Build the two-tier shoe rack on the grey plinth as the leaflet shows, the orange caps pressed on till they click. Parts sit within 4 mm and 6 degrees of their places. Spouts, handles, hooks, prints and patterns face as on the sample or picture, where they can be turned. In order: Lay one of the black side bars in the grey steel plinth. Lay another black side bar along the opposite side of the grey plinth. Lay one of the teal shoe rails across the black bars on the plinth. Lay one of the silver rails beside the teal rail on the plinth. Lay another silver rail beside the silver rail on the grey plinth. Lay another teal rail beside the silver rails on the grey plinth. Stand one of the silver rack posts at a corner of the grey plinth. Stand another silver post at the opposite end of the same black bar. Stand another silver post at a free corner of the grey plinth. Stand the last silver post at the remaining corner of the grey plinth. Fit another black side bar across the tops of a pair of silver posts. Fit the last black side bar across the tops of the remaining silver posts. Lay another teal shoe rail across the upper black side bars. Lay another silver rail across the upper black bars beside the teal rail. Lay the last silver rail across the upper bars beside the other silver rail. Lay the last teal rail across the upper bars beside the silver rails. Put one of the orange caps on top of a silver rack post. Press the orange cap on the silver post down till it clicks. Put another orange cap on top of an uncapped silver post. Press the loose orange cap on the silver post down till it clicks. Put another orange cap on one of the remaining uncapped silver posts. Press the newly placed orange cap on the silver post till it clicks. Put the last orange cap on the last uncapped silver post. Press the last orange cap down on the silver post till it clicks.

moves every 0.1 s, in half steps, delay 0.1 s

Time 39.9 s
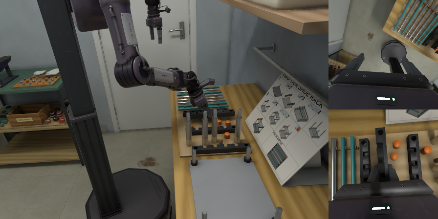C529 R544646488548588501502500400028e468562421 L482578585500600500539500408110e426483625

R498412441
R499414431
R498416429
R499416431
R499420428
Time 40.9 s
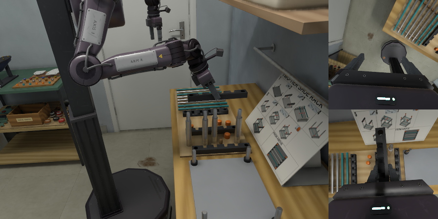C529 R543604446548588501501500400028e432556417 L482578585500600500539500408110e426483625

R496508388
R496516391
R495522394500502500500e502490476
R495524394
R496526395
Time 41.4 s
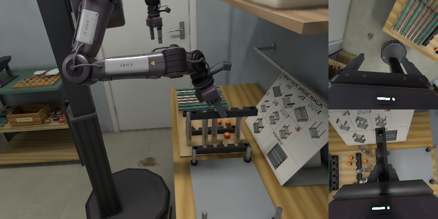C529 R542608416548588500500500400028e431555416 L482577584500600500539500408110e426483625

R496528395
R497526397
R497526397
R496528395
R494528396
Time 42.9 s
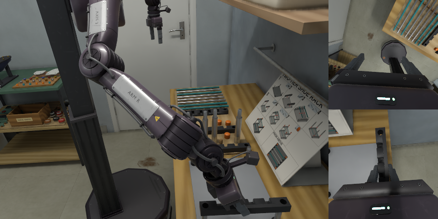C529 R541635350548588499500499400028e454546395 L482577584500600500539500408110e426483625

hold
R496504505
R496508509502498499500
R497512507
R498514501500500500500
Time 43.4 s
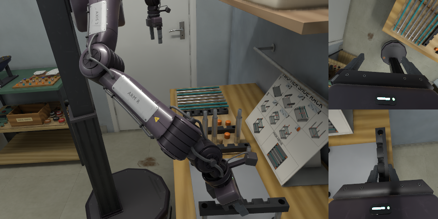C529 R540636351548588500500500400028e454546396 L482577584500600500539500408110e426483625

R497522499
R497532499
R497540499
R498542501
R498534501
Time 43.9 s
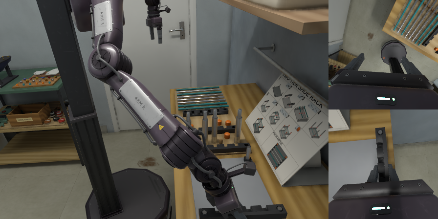C529 R540645351548588500500500400028e460547396 L482577584500600500539500408110e426483625

R497524499
R496512500
hold
hold
hold
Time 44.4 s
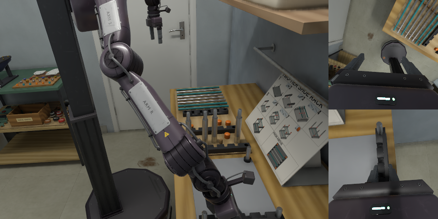C529 R540651351548588500500500400028e467547397 L482578584500600500539500408110e426483625

R497500499500500500516
hold
hold
hold
R498498501
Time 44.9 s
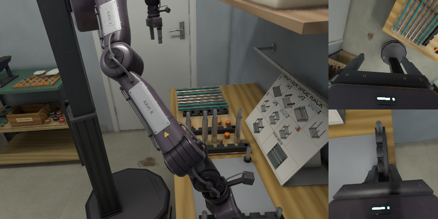C529 R540651351548588500500500400044e467547397 L482577584500600500539500408110e426483625

hold
hold
hold
hold
hold
R499496503
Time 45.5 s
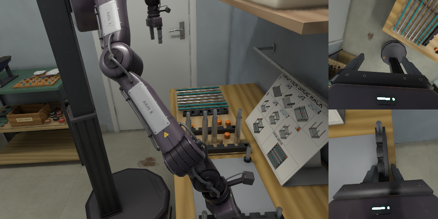C529 R540651351548588500500500400044e466547397 L482577584500600500539500408110e426483625

hold
hold
hold
R497482502
R497460502
R497436507
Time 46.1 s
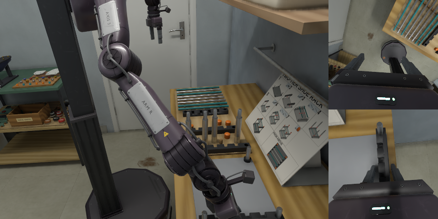C529 R540648351548588500500500400044e461547397 L482577584500600500539500408110e426483625

R497418518
R497420546
R498434575500500500493
R499446592501500502500
R500454598e457518537
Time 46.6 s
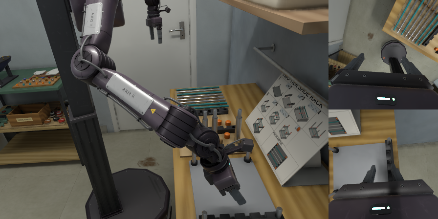C529 R540629363547588499500500400044e443549401 L482577584500600500539500408110e426483625

R500460598501500502500
R498460599
R497460597501500502500
R497460597502500503500
R500460598500498504500
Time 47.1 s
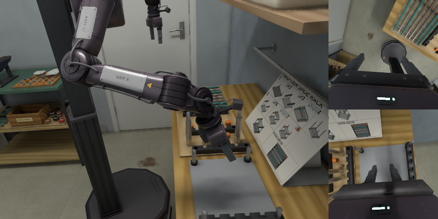C529 R540618390545589500499500400037e434552410 L482577584500600500539500408110e426483625

R500460598
R499460596499500503500
R499460596500500504500
R497464597
R497468597502500503500
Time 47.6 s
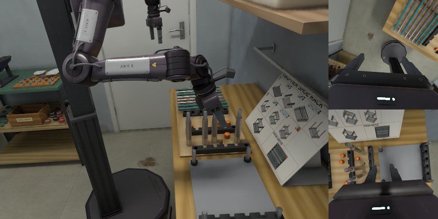C529 R540607418542591499500499400037e434556417 L482578584500600500539500408110e426483625

R498474599501500506500
R499482600
R498492603500500504500
R496498603500500504500
R498504603
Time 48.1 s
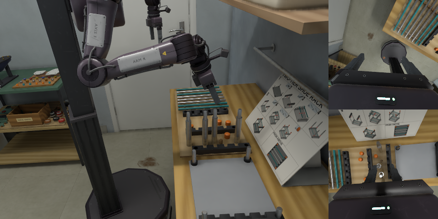C529 R540602446538592499499500400037e441561425 L482578585500600500539500408110e426483625

R497516602502500503500
R496532595
R499546592502498503500
R499558584e593490465
R499564580501500502500e595490481
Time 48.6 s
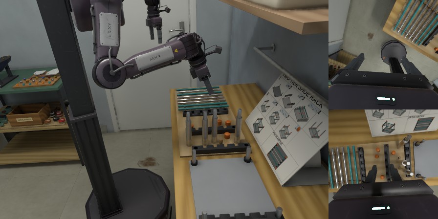C529 R540610474535594500500500400037e459559414 L482578585500600500539500408110e426483625

R497568576e585492503
R498568578501500502500e575498525
R498568578
R498568575
R498572564
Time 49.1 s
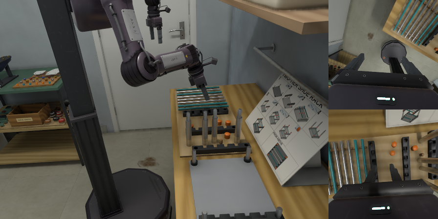C529 R540629496534594498499499400037e479559421 L482578585500600500539500408110e426483625

R499572549
R497558527
R497542507
R498522497
hold
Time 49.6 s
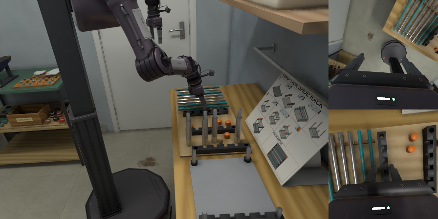C529 R540645505534594499499499400037e484560429 L482578585500600500539500408110e426483625

hold
hold
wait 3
R498500497
hold
hold
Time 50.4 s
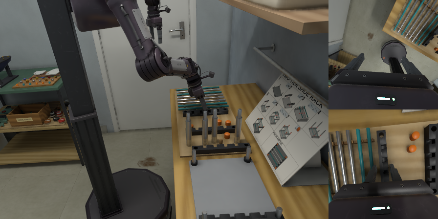C529 R540646504534594499499500400037e484560429 L482578585500600500539500408110e426483625

hold
R502508496
R504516495
R501526497
R499532498
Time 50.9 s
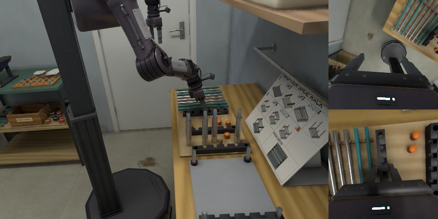C529 R540649504534594499499500400037e485560431 L482578585500600500539500408110e426483625

R497528499
R499520498
R498510497
hold
hold
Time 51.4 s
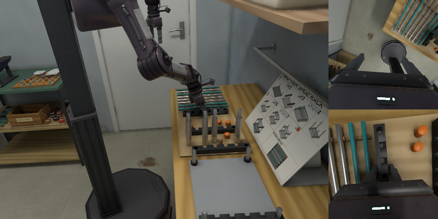C529 R540654504534594499499500400037e485560433 L482578585500600500539500408110e426483625

R499498498500500500484
hold
hold
hold
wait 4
R497482499
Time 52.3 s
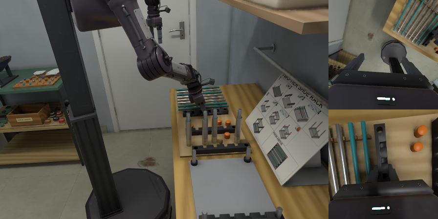C529 R540654504534594499499499400028e485560433 L482578585500600500539500408110e426483625

R498462497e504496484
R499440479
R501426458
R500424437
R501428423
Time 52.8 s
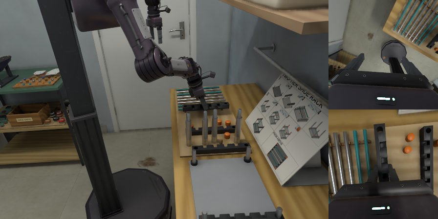C529 R540640498534594500499500400028e481558420 L482578585500600500539500408110e426483625

R499430417
R499432417
R500432418e448490463
R500432418
R501434416
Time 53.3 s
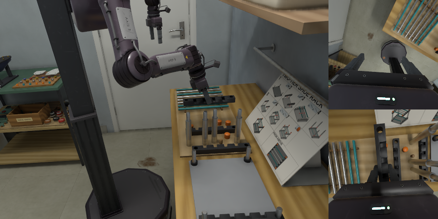C529 R540620476534594500500500400028e466555407 L482577584500600500539500408110e426483625

R500440414500500500500
R499450408
R496464400e463502504
R499484396e474484476
R500502395
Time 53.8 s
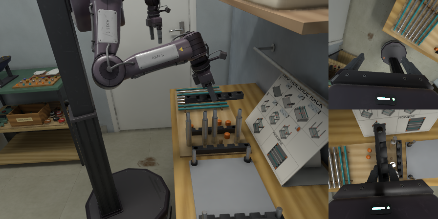C529 R540607453535594500500500400028e452556409 L482578585500600500539500408110e426483625

R499522401
R498542406
R499560417
R500574430
R499580440
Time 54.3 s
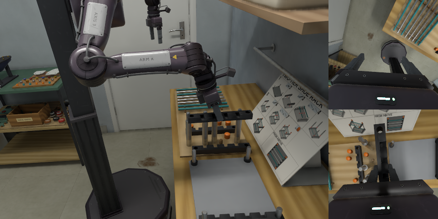C529 R541618424534594500500500400028e443546397 L482577584500600500539500408110e426483625

R496578451
R497562472
R497544490
R497520499
R498504501
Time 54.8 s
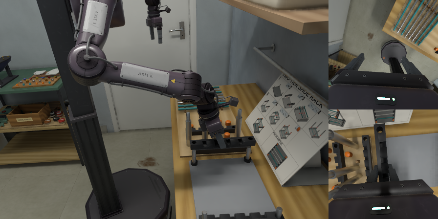C529 R541635415534594500500500400028e444546397 L482577584500600500539500408110e426483625

hold
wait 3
R497498502
R498496504
hold
hold
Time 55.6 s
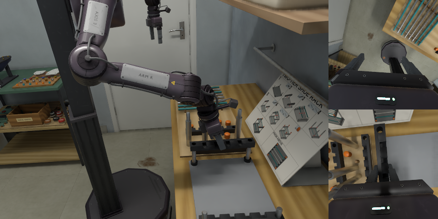C529 R541635415534594500500500400028e444546398 L482577584500600500539500408110e426483625

hold
R497506499
R496512500497500499500
R497514502
R498514501500500500500e511502498
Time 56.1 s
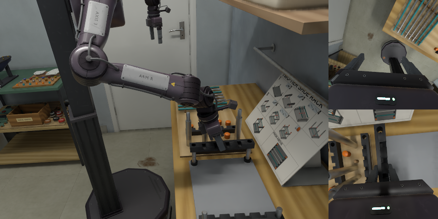C529 R541637415534594499500499400028e445547398 L482577584500600500539500408110e426483625

R498522501
R498532501
R498538501502500499500
R498540501
R497534499
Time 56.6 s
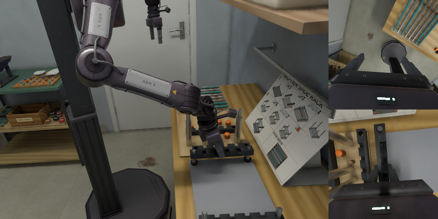C529 R541647415534594500500500400028e448549400 L482577584500600500539500408110e426483625

R497524499
R498512501
hold
hold
R497498499500500500516
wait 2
